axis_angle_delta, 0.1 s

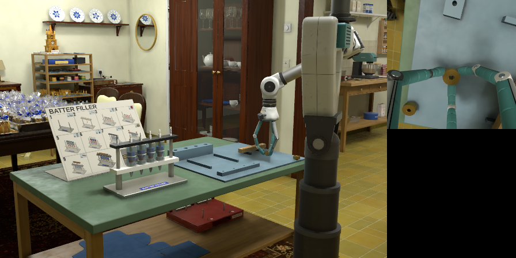R 303 -492 48, 0 0 -100, 77 -64 0, 23, tips 0 -18 199, 15 9 200, -16 9 199. Base. Camera -200 1322 507, 42 -89 -19, -90 -43 0

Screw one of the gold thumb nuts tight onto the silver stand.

position: 0.1 0.1 1.1; gripper: 0.9; thumb: 0.0 1.5 -0.6; index: -2.1 -1.3 -0.9; middle: 2.0 -1.2 -0.8
base: 0.0 0.0 0.0
